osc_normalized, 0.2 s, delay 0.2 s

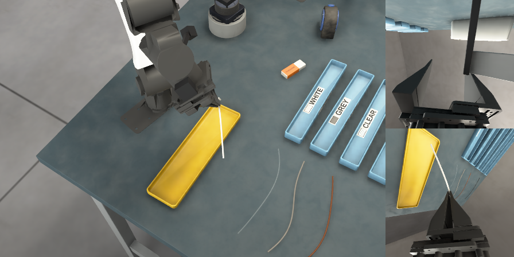R 246 -288 150, 53 20 -83, 46 75 47, 3. L 270 327 120, 95 -19 -24, 24 96 16, 75. Camera 628 -641 810, -46 34 -82, 69 72 -8

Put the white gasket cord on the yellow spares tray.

[-0.044, -0.138, -0.036, 0.202, 0.115, -0.260, 0.94, 0.000, 0.000, 0.000, 0.000, 0.000, 0.000, -1.00]
